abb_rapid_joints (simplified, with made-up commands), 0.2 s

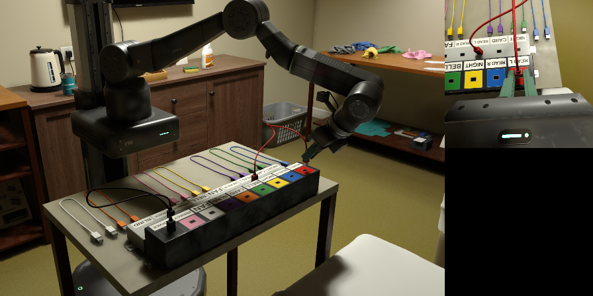R joints -23 77 30 14 108 22, 624 227 119, -61 -1 -79, -1 100 0, 15. Torso joints 543. Base. Camera 1253 -632 566, -70 61 -38, 66 75 0
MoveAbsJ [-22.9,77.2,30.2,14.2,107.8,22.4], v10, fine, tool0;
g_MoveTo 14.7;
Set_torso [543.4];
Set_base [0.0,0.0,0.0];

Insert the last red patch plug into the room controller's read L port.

MoveAbsJ [-22.9,77.2,30.2,14.3,107.7,22.3], v10, fine, tool0;
g_MoveTo 0.0;
